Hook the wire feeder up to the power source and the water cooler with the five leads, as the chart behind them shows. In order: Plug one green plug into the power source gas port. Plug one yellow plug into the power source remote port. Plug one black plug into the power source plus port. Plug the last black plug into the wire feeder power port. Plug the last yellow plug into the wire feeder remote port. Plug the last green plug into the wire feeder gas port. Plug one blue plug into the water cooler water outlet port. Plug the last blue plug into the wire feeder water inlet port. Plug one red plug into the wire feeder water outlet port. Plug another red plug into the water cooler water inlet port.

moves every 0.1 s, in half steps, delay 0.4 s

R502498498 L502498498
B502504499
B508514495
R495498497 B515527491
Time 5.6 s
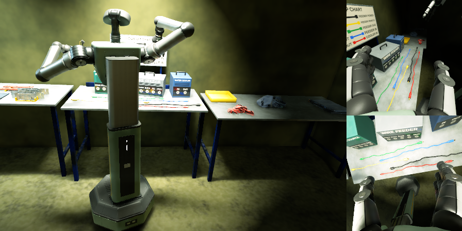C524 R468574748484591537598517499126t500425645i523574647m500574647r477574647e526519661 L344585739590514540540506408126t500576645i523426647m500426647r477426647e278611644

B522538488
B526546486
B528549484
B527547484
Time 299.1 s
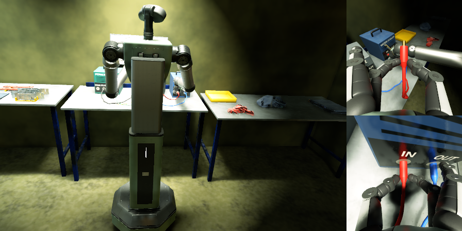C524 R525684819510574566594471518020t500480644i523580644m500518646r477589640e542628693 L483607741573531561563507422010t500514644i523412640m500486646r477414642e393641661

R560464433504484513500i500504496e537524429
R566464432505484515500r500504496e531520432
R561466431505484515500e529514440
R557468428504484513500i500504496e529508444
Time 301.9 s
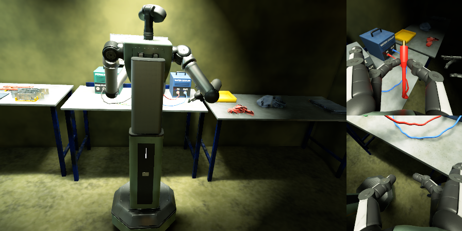C524 R550664706449568553572500570035t500473645i523598633m500526647r477602629e571613597 L484607741573531561563507422010t500514644i523412640m500486646r477414642e393641661

B518458524
Ri500504496 B521450528
Lt500474485m500538477 B522448529
Lt500474486m500537478 B521451528
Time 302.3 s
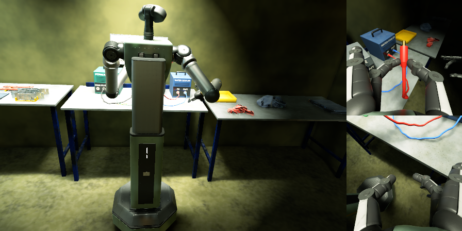C524 R551663708448568552571499571035t500473645i523598633m500526647r477602629e574613600 L483606742572530562564507423010t500514644i523412640m500486646r477414642e395641661

Lt500480490i500501500m500530485 B518459524
Ri500504496 Lt500486494i500502501m500521491r500499500 B513471517
Lt500488495i500502501m500518493r500499499 B506486509
Li500504502m500519492
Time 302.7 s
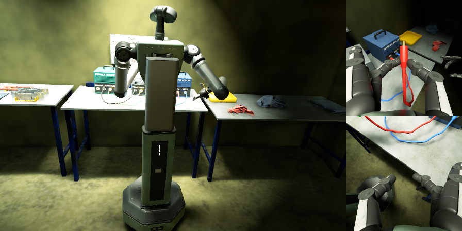C524 R564664727444568548565500576035t500473645i523598633m500526647r477602629e594613620 L495607756567531568569507428010t500514644i523412640m500486646r477414642e411641667

Lr500501500
Lr500502501
Ri500504496 Li500503501r500504502
hold
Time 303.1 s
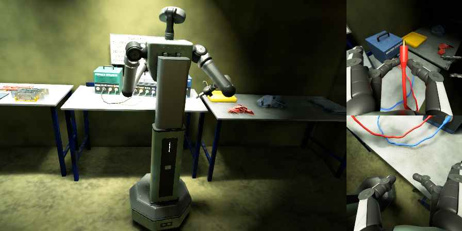C524 R571664740442568544561500580035t500473645i523597634m500526647r477602629e606613634 L500607765563531571573507432011t500514644i523414641m500485647r477414642e420641671

Li500503501r500503502
Li500504502r500503501
Ri500504497
hold
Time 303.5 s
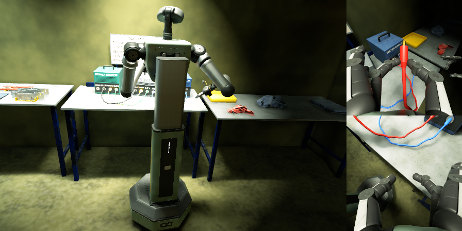C524 R569664738442568545561500579035t500473645i523597634m500526647r477602629e606613634 L498607763563531571573507432011t500514644i523418643m500485647r477415642e420640671

Li500501500r500503501
Ri500504496 L494514503496496503500
L484544511489488510500
Ri500504497 L474568513484480515500
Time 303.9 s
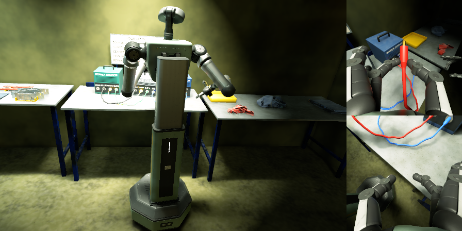C524 R570664739442568545561500579035t500473645i523598633m500526647r477602629e606613634 L499607764563531571573507432011t500514644i523422645m500485647r477420644e420641671

Ri500502498 L470574513484478515500
Ri500504497 L468574513484478515500t500485493m500523489
L468576515483476517500t500488495m500519492e484500488
Ri500501499 L468578517483476517500t500485493m500523489e468492503
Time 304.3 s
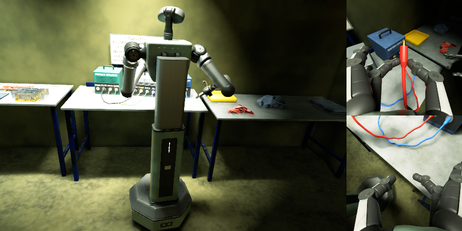C524 R570664739442568545561500579035t500473645i523599632m500526647r477602629e607613634 L497611765559536572576507435011t500514644i523423645m500485647r477422645e421641670

L468576517483478517500t500482491m500527486e459486519
Ri500501499 L468576517483478517500t500480490m500531483
L468574517484478515500t500477488m500534480
L470574517484478515500t500480490m500531484
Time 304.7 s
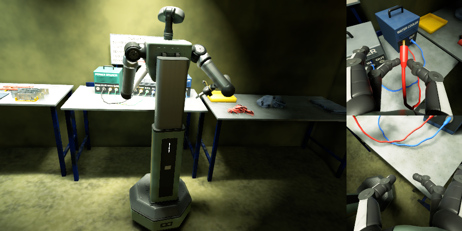C524 R570664739442568545561500579035t500473645i523602629m500526647r477602629e606613634 L490631770539553575586509449011t500514644i523423645m500485647r477422645e418642666

L470574517485478517500t500478489m500534481
L470576517483476517500t500475486m500537477
L471574519483476517500t500474486m500539476
L478570524484480515500
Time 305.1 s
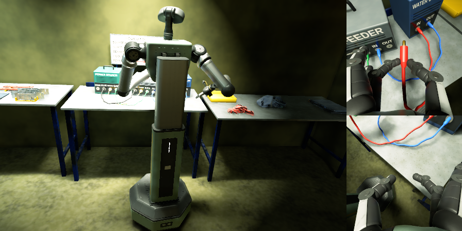C524 R570664739442568545561500579035t500473645i523601631m500526647r477602629e607613634 L483648774520566572592514463011t500514644i523423645m500486647r477422645e411637673

L485562531488484512500
L491554534489486510500
L496546539491490508500
L501540542495492505500
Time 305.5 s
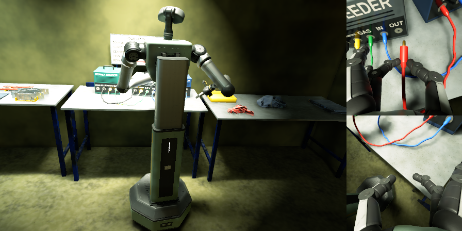C524 R570664739442568545561500579035t500473645i523601631m500526647r477602629e607613634 L476666779498576565595522477010t500513644i523423645m500486647r477422645e412634682

L503538544495492505500e541482540
L503532542495494505500
L502518536
L502508522
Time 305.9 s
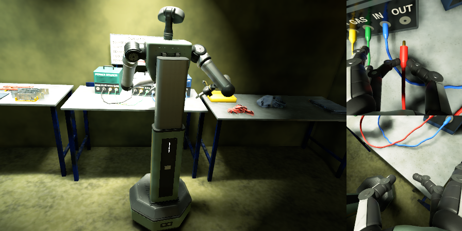C524 R570664739442568545561500579035t500473645i523601631m500526647r477602629e606613634 L475678787488581558595526484010t500513644i523423645m500485647r477422645e420632689

L499500508t500476487m500537478
Lt500482491i500502501m500529485r500502501
Lt500488495i500503501m500521491r500504502
Lt500489496i500502501m500519492r500502501
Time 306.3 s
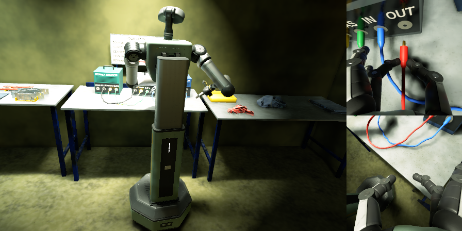C524 R570664739442568545561500579035t500473645i523601631m500526647r477602629e606613634 L476684796483582555595529486010t500513644i523423645m500485647r477422645e427628696

L500500498t500489495i500499500m500520491
L500500500502500500500r500498499
L504500510510498500500
L503504518518498499500
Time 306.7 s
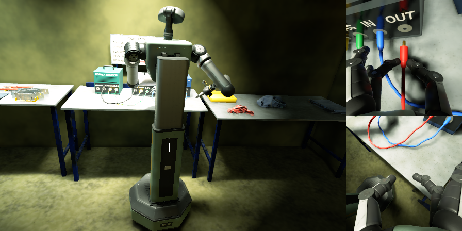C524 R570664739442568545561500579035t500473645i523601631m500526647r477602629e606613634 L476684797484582555595528486011t500513644i523425646m500485647r477425646e427628696

L501504520514498500500
L501500518
L502496510
hold
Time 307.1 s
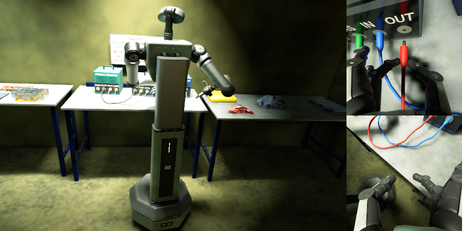C524 R570664739442568545561500579035t500473645i523601631m500526647r477602629e606613634 L476684799483579559595529488011t500514644i523423646m500485647r477423646e427627697

hold
hold
L500498498
hold
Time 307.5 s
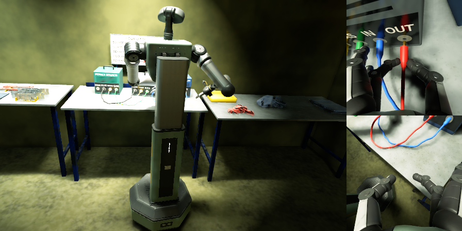C524 R570664739442568545561500579035t500473645i523601631m500526647r477602629e606613634 L477685803483577562595529490011t500514644i523423646m500485647r477423645e428626699

L500498500
L500498502
L499496506
L499496508
L499498506
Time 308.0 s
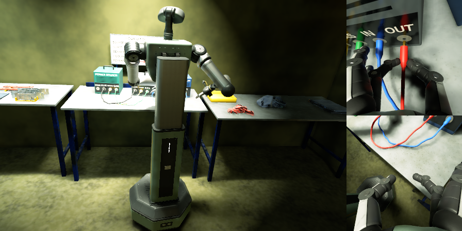C524 R570664739442568545561500579035t500473645i523601631m500526647r477602629e606613634 L477685803483577562595529490011t500514644i523423646m500485647r477423645e428626699

L498498502
hold
hold
hold
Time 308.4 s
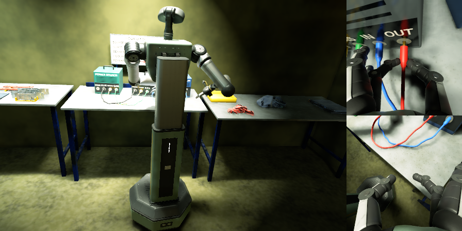C524 R570664739442568545561500579035t500473645i523601631m500526647r477602629e606613634 L477685804483577562595529490011t500514644i523423646m500485647r477423645e430625700

hold
L499498508
L499498518
L500498524t500486494i500499500m500525488r500499500
L500498524t500483492m500528485
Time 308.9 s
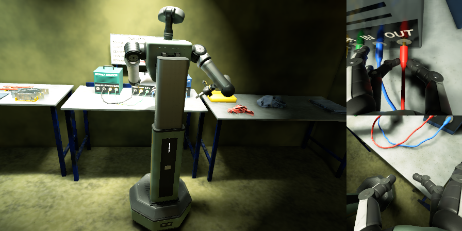C524 R570664739442568545561500579035t500473645i523601631m500526647r477602629e606613634 L477685805483577562595529490011t500514644i523423646m500485647r477423645e430625700

L499496520t500481491m500532483
Lt500478489m500535480
Lt500476487i500499499m500538476
Lt500475487m500540475
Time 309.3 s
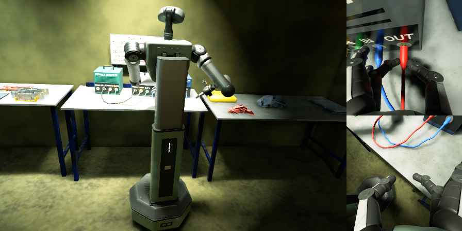C524 R570664739442568545561500579035t500473645i523601631m500526647r477602629e606613634 L477685807483577561595529490011t500514644i523422645m500485647r477422645e433624702

Li500500499
L498498500i500501500
L497498492
L499498492
L499498492
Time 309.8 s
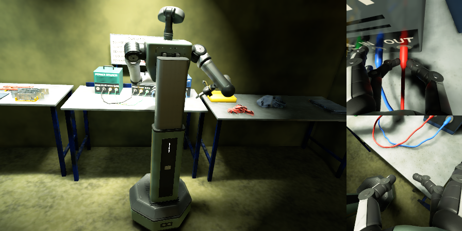C524 R570664739442568545561500579035t500473645i523601631m500526647r477602629e607613634 L477685808483577561595529490010t500513644i523421645m500485646r477422645e433624702

Lt500480490i500501501m500533481r500501500
Lt500485494i500502501m500526487r500502500
Lt500488495i500501501m500522490r500501500
L499498496t500496498i500500499m500508497r500499500
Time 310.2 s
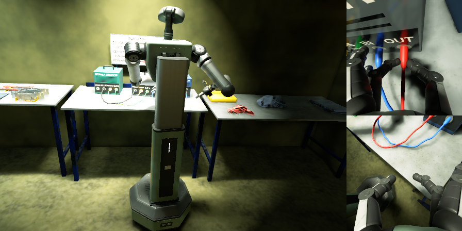C524 R570664740442568545561500579035t500473645i523601631m500526647r477602629e606613634 L477685807483577562595529490010t500513644i523422645m500485647r477422645e432624701

L500500500t500500499i500499499m500501500
Lm500500499
Lt500501500m500500499
Lm500500499
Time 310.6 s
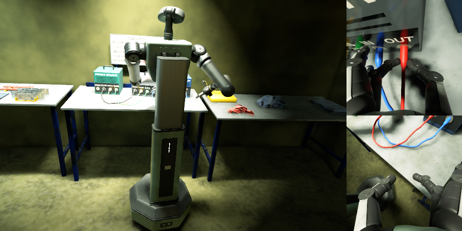C524 R570664739442568545561500579035t500473645i523601631m500526647r477602629e606613634 L477685807483577562595529490012t500514644i523423646m500485647r477423645e432624701

Lt500503500m500498500
L498498498t500508501i500491496m500494500r500492496
L499494496t500513501i500487493m500490500r500486492
L504470485t500514501i500483490m500489500r500483489e484500499
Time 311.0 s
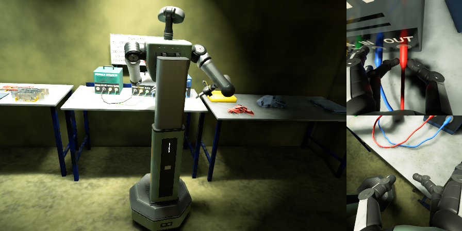C524 R570664739442568545561500579035t500473645i523601631m500526647r477602629e606613634 L477685807483577562595529490015t500515644i523423645m500482647r477422645e432624701

L510446472502500498500t500514501i500484490m500489500r500484489e475502494
L510440460507492491500t500513500i500488491m500490500r500488491e469508487
L508446448512482486500t500513500i500493494m500489500
L507450444515478483500t500513500i500496497m500489500r500496497
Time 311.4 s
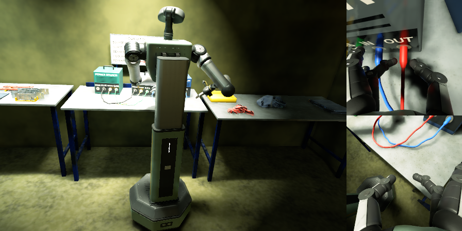C524 R570664739442568545561500579035t500473645i523601631m500526647r477602629e606613634 L478683806483577562595529490034t500525645i523411639m500474647r477410639e431624701

L507452444515478481500t500511500m500490500
L505452444513478482500
L505452442513476482500
L505452444515476481500
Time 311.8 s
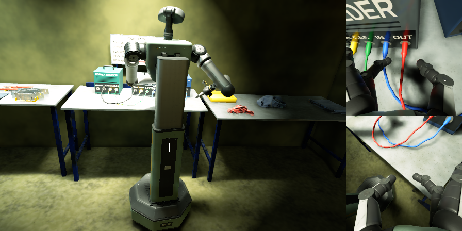C524 R570664739442568545561500579035t500473645i523601631m500526647r477602629e606613634 L480670797483573566598520502061t500540645i523399630m500461647r477399630e422626698

L506454448513478484500m500499500
L503470467509486490500
hold
hold
